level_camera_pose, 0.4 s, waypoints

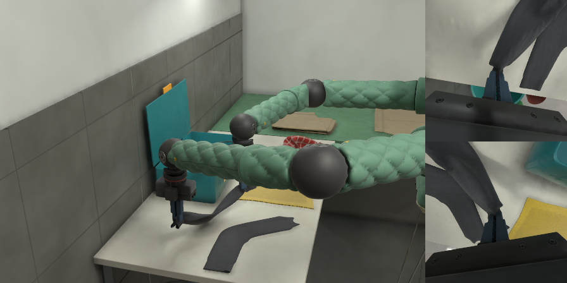R 83 743 1470, -1 100 0, -27 0 96, 4. L -126 743 1265, -1 100 0, 94 1 -33, 4. Base. Camera 855, -1 37 93, 100 3 0
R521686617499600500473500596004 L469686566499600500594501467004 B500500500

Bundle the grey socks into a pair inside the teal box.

R533687612500600500470500595000 L484688560500600500596500470000 B501500500
